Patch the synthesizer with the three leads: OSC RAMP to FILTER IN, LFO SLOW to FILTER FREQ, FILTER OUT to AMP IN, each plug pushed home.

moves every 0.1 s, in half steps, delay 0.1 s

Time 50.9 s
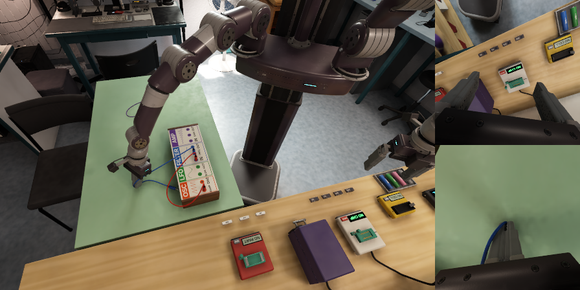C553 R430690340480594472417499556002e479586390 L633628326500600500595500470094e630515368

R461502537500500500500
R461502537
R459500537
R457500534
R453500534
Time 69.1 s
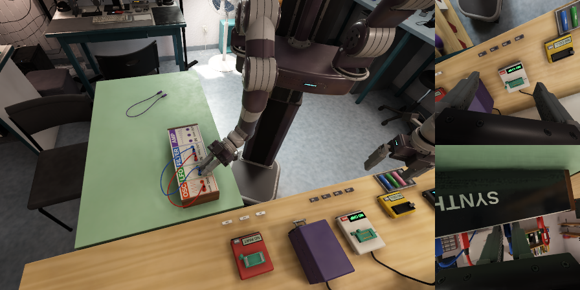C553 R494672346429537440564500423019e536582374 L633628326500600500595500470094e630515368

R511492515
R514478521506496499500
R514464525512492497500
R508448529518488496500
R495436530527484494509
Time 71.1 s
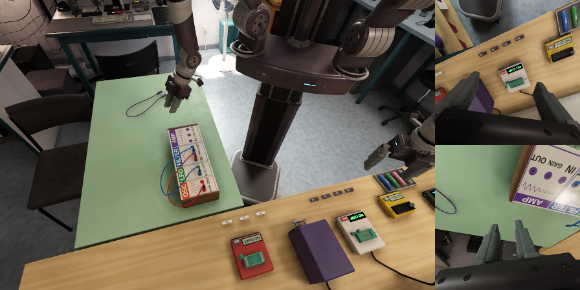C553 R458650409461590482566513426028e482528420 L633628326500600500595500470094e630515368

R460540615522510458500
R465544609516508457500
R467542606512506457500
R468542610509500461500
R466540610513496465500
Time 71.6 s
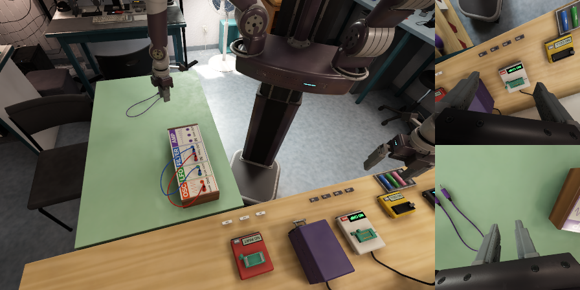C553 R447661438497600500563501422028e468536439 L633628326500600500595500470094e630515368

R465540609521488470500
R462540611528480474500
R465544605532476481500
R468546590529476484500
R477544562521482490500
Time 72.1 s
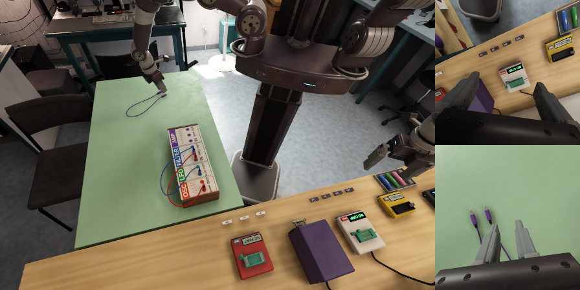C553 R438672468523595519572497430028e459557452 L633628326500600499595500470094e630515368

R487542537515488493500
R492534517
R498522502
R498510496
hold
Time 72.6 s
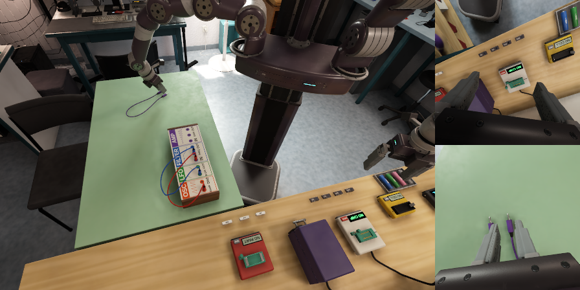C553 R434682477527591532578499437028e457572453 L633628326500600499595500470094e630515368

hold
hold
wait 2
R504498498
R506498499
hold
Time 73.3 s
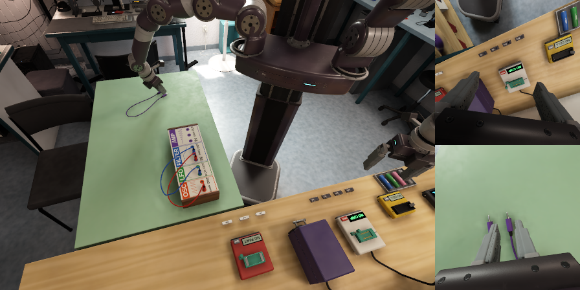C553 R434683477526591532578500437028e457572453 L633628326500600499595500470094e630515368

hold
hold
R504510502
R504522502500498502500
R504530502
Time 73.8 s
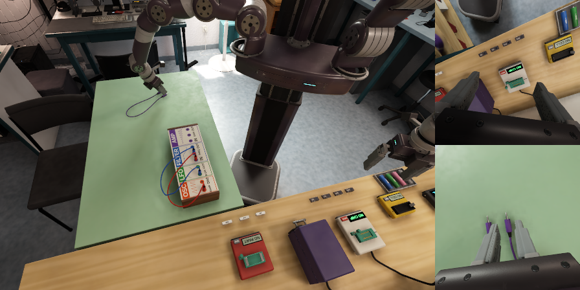C553 R435684477526591532578500437028e457573453 L633628326500600499595500470094e630515368

R504530500
R502522500
R502512500
R504506500
hold
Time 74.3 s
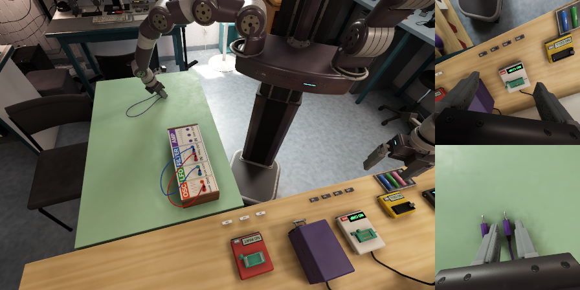C553 R435690477525591532578500438027e457579453 L633628326500600499595500470094e630515368

hold
R502500500500500500473
hold
hold
hold
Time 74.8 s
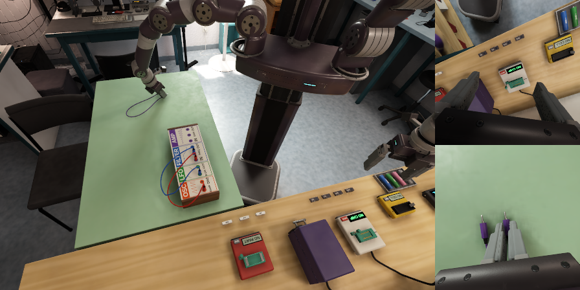C553 R435690477525591532578500438010e457579453 L633628326500600500595500470094e630515368

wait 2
R502490502498500502500
R502478498498504504500
R506464482491512507500
R509456465485522511500
R511454445475532516500
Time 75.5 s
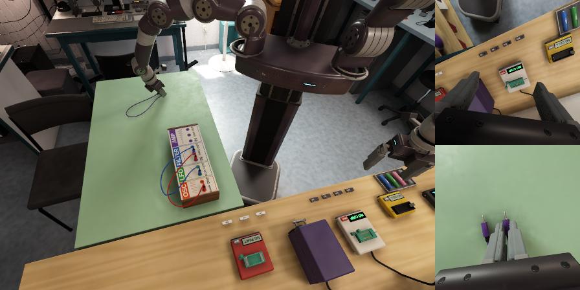C553 R435685474523593527574501433010e457570453 L632628326500600499595500470094e630515368

R512458431468540521500
R508460426472540528500
R508462430479534530500
R508462434487526535500
R505464442495520540500
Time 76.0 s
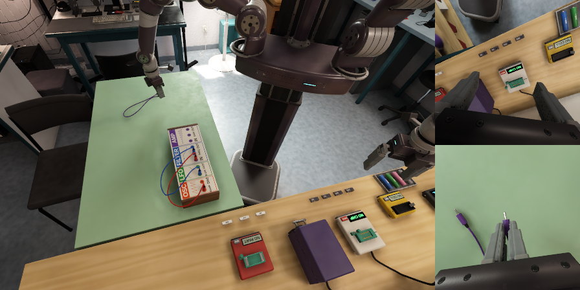C553 R437676458508600503552498415010e461555453 L633628326500600499595500470094e630515368

R505466446499516540500
R505466446497514538500
R505464444493512538500
R503462438488512541500
R504460434484512545500e514486455 Le500500502
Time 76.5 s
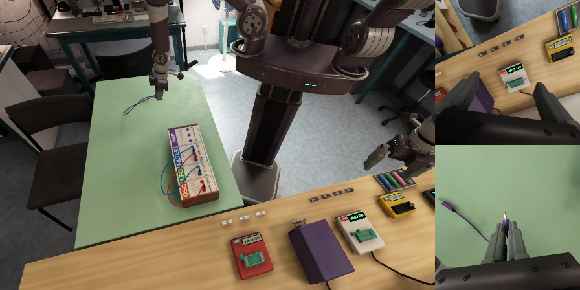C553 R438666442469595499536511407010e468542441 L633628326500600499595500470094e630515368

R506458430482512545500
R514458427482508543500
R529464424485506537500
R549476424491502529500
R564490427496500524500
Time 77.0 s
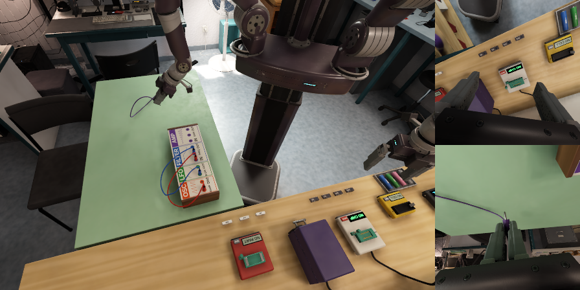C553 R441656425439579492524509403010e472542428 L633628326500600499595500470094e630515368

R574500432498494520500
R580506435498490518500
R580506437496486518500
R575506440494484518500
R573506442492484517500
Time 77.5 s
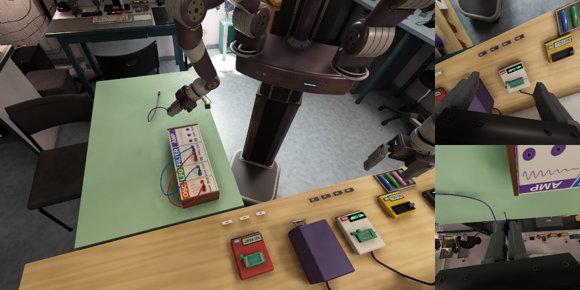C553 R460656406426565486528511405010e488553399 L633628326500600499595500470094e630515368

R571506442488482517500
R571504440487480517500
R567504442485480515500
R557510445483484513500e606546461
R544516452483490511500
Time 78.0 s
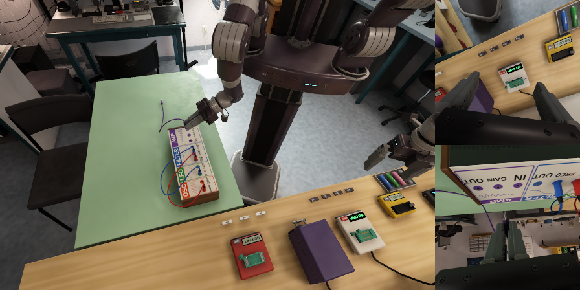C553 R479657390420551468541507409010e518566381 L633628326500600499595500470094e630515368

R524522458487496509500
R505524466490502505500
R496522480494504501500
R495514490496504500500
R496506496
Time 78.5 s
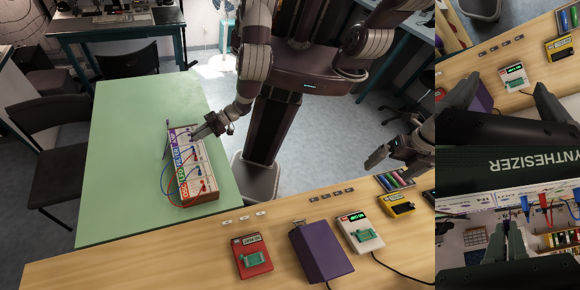C553 R484663380418541461543500410010e531576377 L633628326500600500595500470094e630516369

hold
hold
hold
hold
R498500504
hold
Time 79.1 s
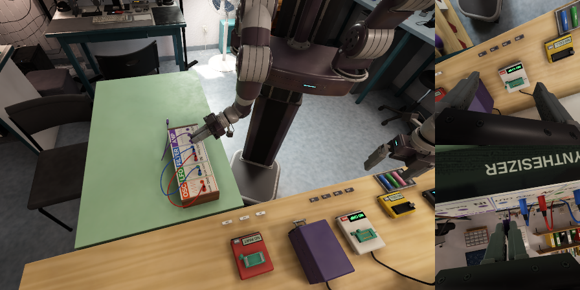C553 R484664379417541461542500409010e531576377 L633628326500600500595500470094e630516369

R498500504
hold
hold
hold
R500506502
R500514500
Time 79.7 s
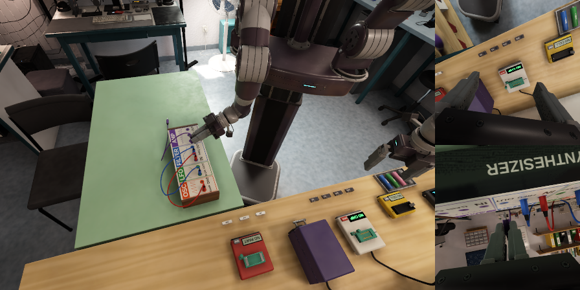C553 R483664379417541461542500409010e530576377 L633628326500600500595500470094e630516369

R500516500
R500514500
R500510502
R500506502
hold
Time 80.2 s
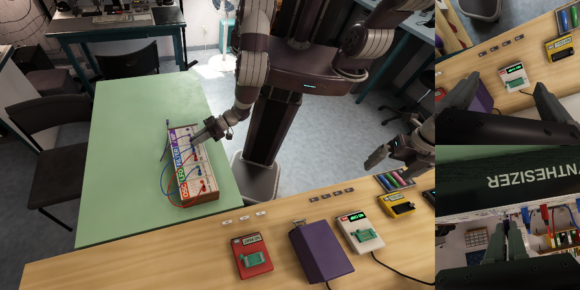C553 R483668379417541461542500409010e531580377 L633628326500600500595500470094e630516369

hold
R500500504
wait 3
R500504502
R500510502
R500514502
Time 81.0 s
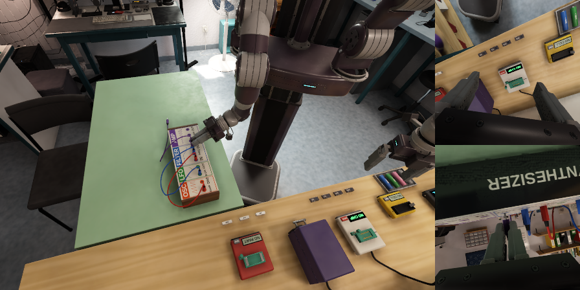C553 R484668379417541461542500409010e531581377 L633628326500600500595500470094e630516369

R500516504
R500516504
R502520504502500498500
R502522504
R502520504
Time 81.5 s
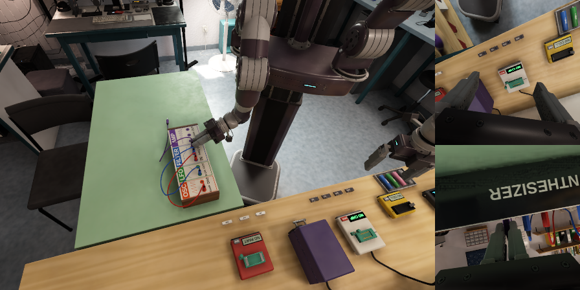C553 R484671379416539461542500409010e532585377 L633628326500600500595500470094e630516369

R502520504
R500518504
hold
hold
R500510504
R500504502503500492510
